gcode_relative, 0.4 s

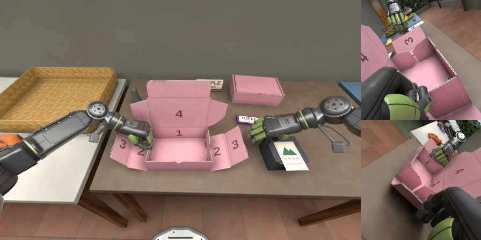R 428 -293 102, 16 18 -97, -3 98 17, 38, tips 15 21 124, 21 73 125, 4 73 125, -13 74 122, -28 76 109. L 434 126 49, -16 -28 -95, -4 96 -28, 0, tips 34 -65 102, 20 -42 64, 6 -40 64, -10 -38 59, -22 -37 54. Base. Head 0 49. Camera 100 -1 594, 66 0 -75, 0 -100 0

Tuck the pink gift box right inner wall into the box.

T1 G91 G1 X-0.7 Y9.5 Z-27.1 A0.0 B0.0 C0.0 S37.8
T2 M100 (ring) -0.7 0.9 0.0
